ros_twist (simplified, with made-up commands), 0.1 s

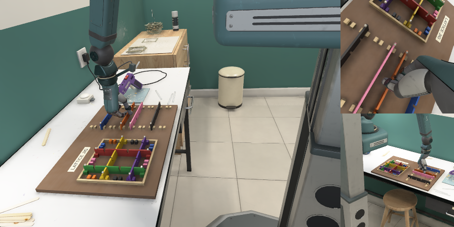R 542 -66 794, 3 -60 -80, -4 80 -60, 0, tips 41 48 119, 21 49 121, 6 40 64. Base. Camera 38 565 1219, 39 -78 -50, -91 -40 -8

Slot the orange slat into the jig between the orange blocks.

twist: {linear: {x: 0.000, y: 0.000, z: 0.000}, angular: {x: 0.00, y: 0.00, z: 0.00}}
gripper: {position: 0.000}
thumb: {thumb_x: -0.021, thumb_y: -0.001, thumb_z: -0.003}
index: {index_x: 0.000, index_y: 0.000, index_z: 0.000}
middle: {middle_x: 0.000, middle_y: 0.000, middle_z: 0.000}
cmd_vel: {linear: {x: 0.000, y: 0.000}, angular: {z: 0.00}}
